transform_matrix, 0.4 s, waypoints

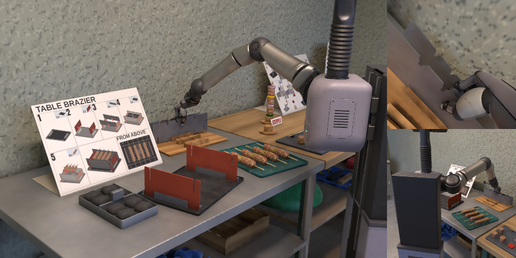R 562 -493 75, 0 0 -100, 71 -70 1, 0, tips 12 33 104, 19 42 105, 5 42 105, -9 34 51. Base. Camera 375 1358 641, 7 -95 -30, -100 -8 2
matrix: 0.701 0.713 0.004 0.562 0.713 -0.701 -0.003 -0.493 0.001 0.005 -1.000 0.075; gripper: 0.000; thumb: 0.012 0.033 0.104; index: 0.019 0.042 0.105; middle: 0.005 0.042 0.105; ring: -0.009 0.034 0.051
base: 0.000 0.000 0.000

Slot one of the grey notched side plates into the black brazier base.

matrix: 0.702 0.712 0.002 0.561 0.713 -0.702 -0.001 -0.492 0.001 0.003 -1.000 0.126; thumb: 0.018 0.063 0.086; index: 0.015 0.026 0.097; middle: 0.003 0.027 0.095; ring: -0.009 0.034 0.050
